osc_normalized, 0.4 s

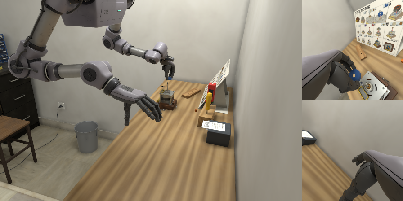R 322 -291 287, 35 -7 -93, 93 13 34, 96, tips 15 -12 123, 26 105 124, 5 106 125, -16 106 122, -40 102 103. L 240 453 199, 0 0 -100, -26 -96 0, 35, tips 15 -22 125, 23 -72 125, 5 -72 126, -12 -41 59, -27 -39 54. Base. Camera 544 -918 658, -27 87 -41, 95 31 3

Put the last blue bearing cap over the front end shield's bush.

[0.000, 0.000, 0.000, 0.000, 0.000, 0.000, -1.00, 0.000, 0.000, 0.000, 0.000, 0.000, 0.000, 0.000, 0.000, 0.000, 0.000, 0.000, 0.000, 0.000, 0.000, 0.000, -0.042, 0.001, 0.003, 0.000, 0.000, 0.000, 0.58, 0.000, 0.000, 0.000, 0.000, 0.000, 0.000, 0.000, 0.000, 0.000, 0.000, 0.000, 0.000, 0.000, 0.000, 0.000, 0.000, 0.000, 0.000]
